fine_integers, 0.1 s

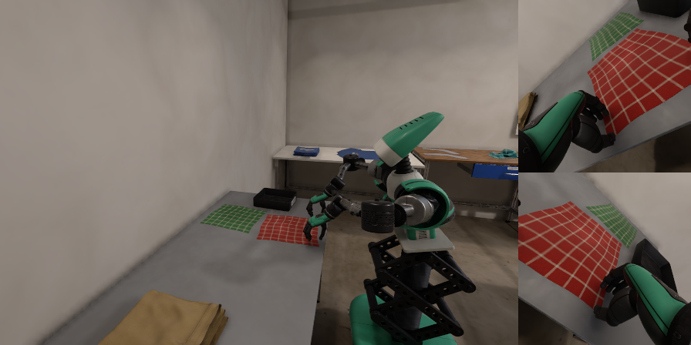R 455 -118 39, 0 1 -100, 100 0 0, 34, tips 15 22 124, 21 71 125, 4 71 125, -13 72 122, -28 74 109. L 453 115 38, 0 0 -100, -100 1 0, 34, tips 15 -23 125, 21 -71 125, 4 -71 125, -12 -72 122, -28 -74 109. Base. Camera 447 1224 681, 23 -93 -29, -97 -24 -1
45529,-11802,3908,-22121,-22207,-12,3374,1508,2245,12409,2113,7138,12504,415,7101,12491,-1272,7195,12168,-2752,7403,10904,45260,11491,3765,-22033,22338,24,3368,1493,-2271,12454,2084,-7141,12514,376,-7136,12508,-1232,-7207,12173,-2754,-7374,10905,0,0,0

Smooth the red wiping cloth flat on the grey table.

45231,-11728,2847,-22132,-22202,-26,3382,1520,2213,12415,2110,7114,12476,412,7133,12501,-1275,7189,12171,-2747,7388,10904,44896,11442,2756,-22035,22346,0,3362,1494,-2250,12497,2164,-7151,12515,373,-7176,12510,-1235,-7201,12176,-2750,-7359,10905,8,5,1
